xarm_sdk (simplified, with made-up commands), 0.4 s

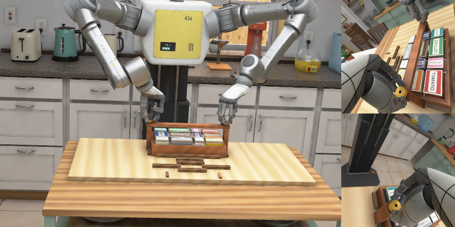R 537 -175 139, 0 -1 -100, -67 74 -1, 17, tips 16 33 134, 27 67 136, 7 66 135, -11 44 65. L 570 120 140, 1 1 -100, -57 82 0, 18, tips 16 -33 134, 25 -68 135, 7 -66 134, -11 -44 64. Base. Camera 2474 -484 715, -94 19 -27, 18 98 5
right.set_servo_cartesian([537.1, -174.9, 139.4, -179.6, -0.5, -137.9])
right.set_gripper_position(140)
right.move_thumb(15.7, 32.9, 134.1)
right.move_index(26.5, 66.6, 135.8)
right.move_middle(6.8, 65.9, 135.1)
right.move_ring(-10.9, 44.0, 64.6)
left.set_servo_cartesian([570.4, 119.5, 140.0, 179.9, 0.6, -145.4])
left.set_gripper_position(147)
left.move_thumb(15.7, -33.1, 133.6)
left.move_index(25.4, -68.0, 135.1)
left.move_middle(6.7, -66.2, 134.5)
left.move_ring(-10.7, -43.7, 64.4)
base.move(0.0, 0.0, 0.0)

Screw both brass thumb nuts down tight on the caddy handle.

right.set_servo_cartesian([537.0, -175.1, 139.9, -180.2, 0.0, -190.6])
right.set_gripper_position(21)
right.move_thumb(16.6, 47.1, 130.1)
right.move_index(24.5, 58.4, 133.3)
right.move_middle(6.8, 59.3, 132.6)
right.move_ring(-11.0, 45.6, 60.6)
left.set_servo_cartesian([569.5, 116.4, 141.2, 180.2, 0.1, -198.0])
left.set_gripper_position(25)
left.move_thumb(16.5, -49.0, 128.7)
left.move_index(24.1, -60.4, 133.0)
left.move_middle(6.6, -59.6, 131.9)
left.move_ring(-10.7, -44.8, 61.4)
base.move(-0.1, 0.0, 0.0)
